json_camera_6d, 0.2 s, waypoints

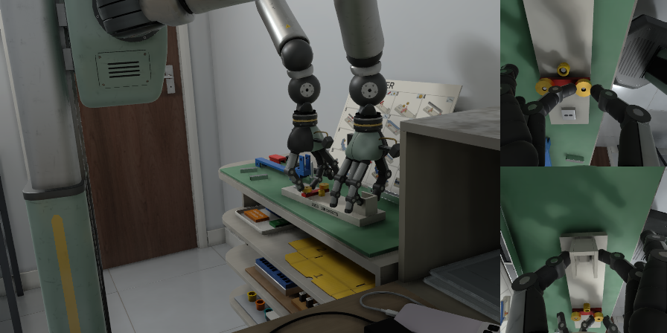R 257 64 1092, 6 97 25, -84 18 -51, 30, tips 0 -24 144, 23 78 145, 0 24 146, -23 78 145. L 140 43 1237, 5 97 23, -90 15 -42, 17, tips 0 18 144, 23 -86 141, 0 -17 146, -23 -88 140. Base. Camera 1203, -6 -97 -25
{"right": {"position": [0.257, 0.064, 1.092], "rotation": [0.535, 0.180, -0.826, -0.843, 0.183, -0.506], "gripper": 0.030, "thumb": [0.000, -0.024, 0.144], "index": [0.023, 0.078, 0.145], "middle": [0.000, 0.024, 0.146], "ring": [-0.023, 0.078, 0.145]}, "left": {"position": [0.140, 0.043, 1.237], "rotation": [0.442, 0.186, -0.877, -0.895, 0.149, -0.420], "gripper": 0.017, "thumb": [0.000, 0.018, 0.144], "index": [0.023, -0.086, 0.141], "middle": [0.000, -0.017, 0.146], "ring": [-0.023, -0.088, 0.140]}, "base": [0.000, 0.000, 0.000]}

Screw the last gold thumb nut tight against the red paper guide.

{"right": {"position": [0.256, 0.064, 1.092], "rotation": [0.536, 0.180, -0.825, -0.842, 0.183, -0.507], "gripper": 0.015, "thumb": [0.000, -0.012, 0.140], "index": [0.023, 0.078, 0.145], "middle": [0.000, 0.004, 0.139], "ring": [-0.023, 0.078, 0.145]}, "left": {"position": [0.140, 0.044, 1.237], "rotation": [0.446, 0.185, -0.876, -0.894, 0.150, -0.423], "gripper": 0.018, "thumb": [0.000, 0.019, 0.144], "index": [0.023, -0.086, 0.141], "middle": [0.000, -0.018, 0.146], "ring": [-0.023, -0.088, 0.139]}, "base": [0.000, 0.000, 0.000]}
